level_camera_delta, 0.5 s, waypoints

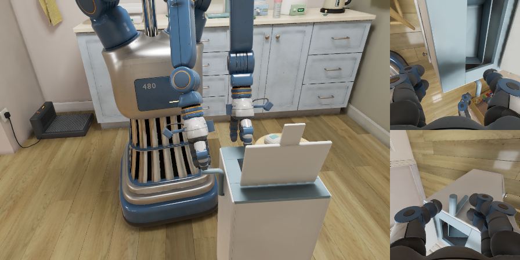R 8 445 578, 18 86 -48, -5 50 86, 42, tips 0 -33 116, 15 32 117, -15 32 117. L 130 431 663, 2 91 -42, 6 -42 -90, 94, tips 0 58 116, 15 -58 118, -15 -58 118. Camera 1026, -1 52 86, 100 3 0

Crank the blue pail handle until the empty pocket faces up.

R510544476500499500484t500509500i500491500m500491500 L502548490500501500484t500491500i500508500m500508500
